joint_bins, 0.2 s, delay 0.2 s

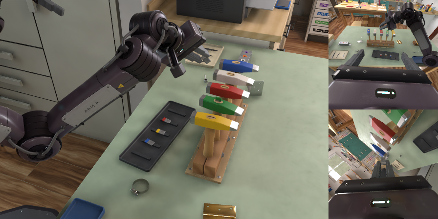R joints 39 -8 7 90 -47 -77 146, 702 -110 254, 72 27 -63, -69 29 -66, 14. L joints 16 44 21 144 -81 -5 -88, 432 141 345, 64 -67 -38, -72 -69 0, 110. Torso joints 709. Camera 366 -808 716, 24 73 -64, 94 -34 -3

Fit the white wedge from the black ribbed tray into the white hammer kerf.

156 126 152 86 149 120 135 0 128 128 128 128 128 128 128 255 128
